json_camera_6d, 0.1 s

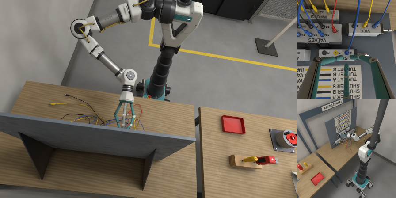R -138 162 897, -10 99 -12, 91 4 -42, 26, tips 0 -19 200, 17 9 200, -17 10 200. Base. Camera 1964, 13 -44 -89
{"arm": {"position": [-0.138, 0.162, 0.897], "rotation": [0.407, 0.153, 0.900, 0.908, 0.037, -0.417], "gripper": 0.026, "thumb": [0.000, -0.019, 0.200], "index": [0.017, 0.009, 0.200], "middle": [-0.017, 0.010, 0.200]}, "base": [0.000, 0.000, 0.000]}

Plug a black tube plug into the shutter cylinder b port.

{"arm": {"position": [-0.139, 0.134, 0.888], "rotation": [0.442, 0.026, 0.897, 0.884, 0.160, -0.440], "gripper": 0.025, "thumb": [0.000, -0.019, 0.200], "index": [0.017, 0.009, 0.200], "middle": [-0.017, 0.010, 0.200]}, "base": [0.000, 0.000, 0.000]}
